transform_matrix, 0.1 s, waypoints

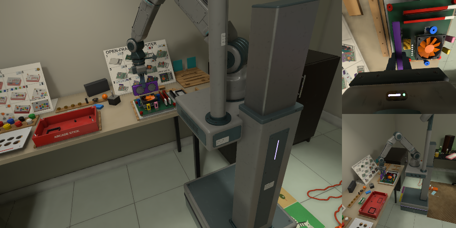R 469 312 109, 0 0 -100, -100 3 0, 16. Base. Camera -582 492 544, 81 -25 -52, -35 -93 -11
matrix: -0.030 -1.000 -0.001 0.469 -1.000 0.030 -0.001 0.312 0.001 0.001 -1.000 0.109; gripper: 0.016
base: 0.000 0.000 0.000

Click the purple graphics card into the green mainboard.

matrix: -0.030 -1.000 -0.005 0.469 -1.000 0.030 0.003 0.312 -0.003 0.005 -1.000 0.102; gripper: 0.000
base: 0.000 0.000 -0.001
